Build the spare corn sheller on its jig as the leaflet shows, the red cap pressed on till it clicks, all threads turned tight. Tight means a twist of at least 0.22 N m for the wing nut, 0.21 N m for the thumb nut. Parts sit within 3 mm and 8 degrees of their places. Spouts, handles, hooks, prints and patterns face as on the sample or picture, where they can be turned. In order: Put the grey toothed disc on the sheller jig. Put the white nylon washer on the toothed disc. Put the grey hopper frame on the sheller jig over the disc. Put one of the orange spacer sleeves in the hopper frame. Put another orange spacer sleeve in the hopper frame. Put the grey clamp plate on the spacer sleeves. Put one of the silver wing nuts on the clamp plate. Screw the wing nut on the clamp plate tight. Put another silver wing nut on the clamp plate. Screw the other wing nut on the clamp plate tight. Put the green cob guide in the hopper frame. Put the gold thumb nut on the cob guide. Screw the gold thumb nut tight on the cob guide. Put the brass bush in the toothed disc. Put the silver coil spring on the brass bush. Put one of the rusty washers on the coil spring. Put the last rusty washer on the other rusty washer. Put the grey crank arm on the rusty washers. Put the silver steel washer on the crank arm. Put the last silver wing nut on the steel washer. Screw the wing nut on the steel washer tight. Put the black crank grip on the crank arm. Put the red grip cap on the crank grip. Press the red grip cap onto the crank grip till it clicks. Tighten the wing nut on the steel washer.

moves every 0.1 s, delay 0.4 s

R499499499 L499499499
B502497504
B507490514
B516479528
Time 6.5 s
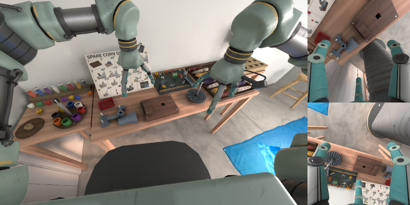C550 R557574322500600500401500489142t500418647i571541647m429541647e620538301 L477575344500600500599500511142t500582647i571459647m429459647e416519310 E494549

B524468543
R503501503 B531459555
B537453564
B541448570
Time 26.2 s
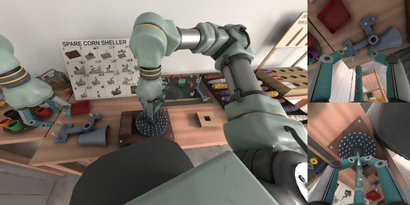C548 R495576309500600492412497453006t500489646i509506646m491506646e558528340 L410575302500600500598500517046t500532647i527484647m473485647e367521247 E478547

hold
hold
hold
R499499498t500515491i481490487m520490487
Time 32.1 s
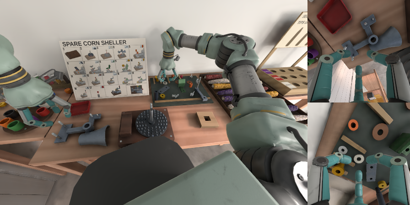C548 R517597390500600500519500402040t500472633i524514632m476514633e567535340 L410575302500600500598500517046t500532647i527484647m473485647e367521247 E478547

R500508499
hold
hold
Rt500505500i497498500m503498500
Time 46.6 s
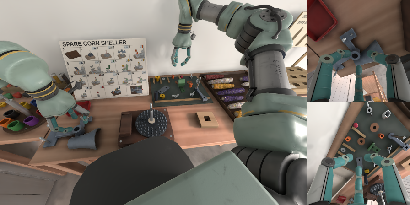C548 R532568390500600500519500402033t500475647i521512646m479512647e573519333 L419586302500600500598500518046t500532647i527484647m473485647e368526254 E478547

hold
hold
hold
hold
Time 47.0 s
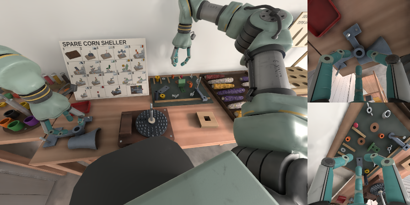C548 R532568391500600500519500402033t500475647i521512646m479512647e573519333 L416588301500600500598500518046t500532647i527484647m473485647e367527251 E478547

hold
hold
L500499499
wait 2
L501507498
L501515498500499500500
L501521498
L500521498
L500520499
L500518499
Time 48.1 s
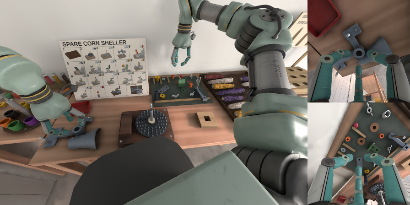C548 R532568391500600500519500402033t500475647i521512646m479512647e573519333 L416588301500600500598500518046t500532647i527484647m473485647e367528251 E478547

L501512499
L500506499
hold
L500501498m496500501
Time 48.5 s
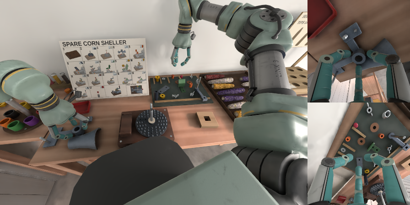C548 R532568390500600500519500402033t500475647i521512646m479512647e573519333 L416596301500600500598500519046t500532647i527484647m473485647e366532252 E478547

Lm495499502
Lm494499502
Lt500495500i496502500m501502501
hold
Lt500495500i496502500m502503501
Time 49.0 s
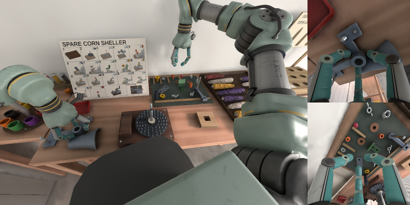C548 R532568390500600500519500402033t500475647i521512646m479512647e573519333 L416598301500600500598500519044t500532647i527484647m476485645e366534253 E478547

Lt500495500i496503500m497500501
Lt500495500i496503500
Lt500499500i496503500
Li496502500
Lt500494498i495503498m503504499
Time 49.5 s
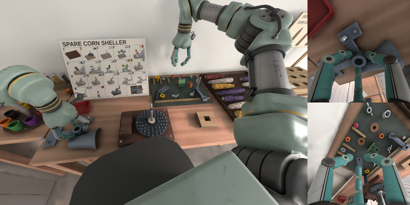C548 R532568390500600500519500402033t500475647i521512646m479512647e573519333 L416599301500600500598500519036t500526647i523487647m479486646e366534253 E478547

Lt500485494i485509492m515511493
Lt500477489i475514484m525516485
Lt500475487i473516482m526518483
Lt500476488m524519484
Li474515483
hold
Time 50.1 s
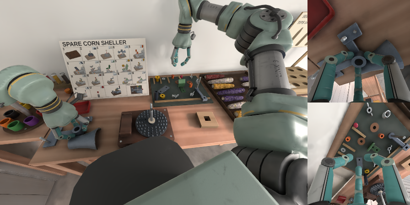C548 R532568390500600500519500402033t500475647i521512646m479512647e573519333 L416599301500600500598500519032t500524647i519489646m479485646e366534253 E478547

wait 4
L502489497m524520484
L506478496
L518468493500500500500
L532462491500501501500i475514484m524522483
L546459487t500478489m525522482
L554459486499502502500
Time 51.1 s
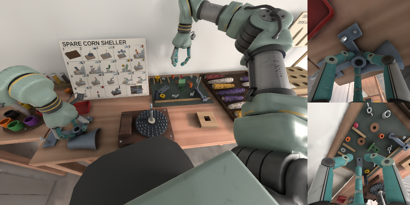C548 R532568390500600500519500402033t500475647i521512646m479512647e573519333 L416599301500600500598500519028t500522646i518490645m481485646e366534253 E478547

L557461487498502502500
L557464490
L557466494498501502500
L557465498498501501500
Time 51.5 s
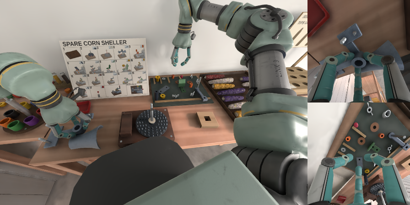C548 R532568390500600500519500402033t500475647i521512646m479512647e574519333 L423591299500600500598500518028t500521646i517489645m480485647e370528256 E478547

L557465502498502502500
L556465507i477516484m527521480
L555465511499502502500
L554465514
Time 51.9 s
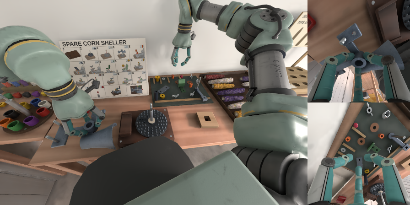C548 R532568390500600500519500402033t500475647i521512646m479512647e573519333 L444578295498600498599502516028t500521646i516489645m479486647e381519268 E478547

L552465519498502501500
L551466522498501501500
L549468524498502501500
L545471522
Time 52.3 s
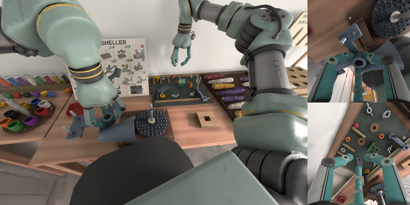C548 R532568390500600500519500402033t500475647i521512646m479512647e573519333 L462567297496600496599505514028t500521646i516489645m479486647e398510278 E478547

L533483517500501501500
L520494510
L508501503500500501500
hold
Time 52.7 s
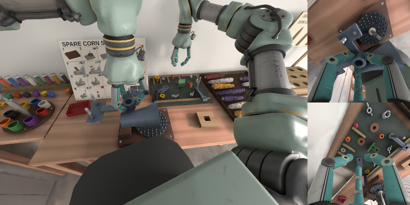C548 R532569390500600500519500402033t500475647i521512646m479512647e573519333 L480557304495600494599506512028t500521646i516489645m479486647e418502283 E478547

Lt499478489i477515485m527522479
hold
hold
hold
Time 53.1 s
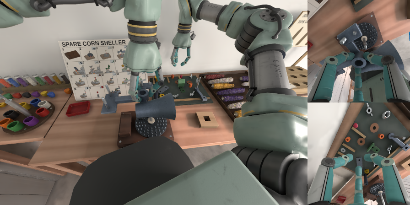C547 R537567391499600500517500402033t500475647i521512646m479512647e577517333 L493552311494600494599507510028t500521646i516489645m479486647e432498288 E478547

hold
hold
hold
hold
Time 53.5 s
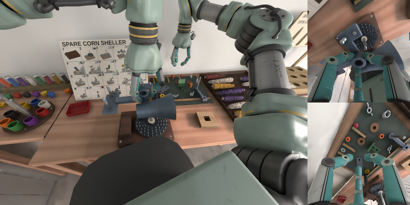C548 R532568390499600500519500402033t500475647i521512646m479512647e573518333 L489555309494600494599507511028t500521646i516489646m479486647e428501285 E478547

L499496498499500501500
Lt499479489i478515485m528522478
hold
hold
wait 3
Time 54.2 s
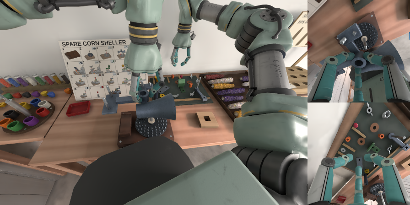C548 R532568390500600500519500402033t500475647i521512646m479512647e573518333 L489555309494600493599507511028t500521646i517490646m479486647e428501286 E478547

L507498498500501502500
L514502498500501503500
L517507497t499478489i479514486m528522477
L514512498
L508519498499500501500t499479490
L502524498
L500529498e498525514
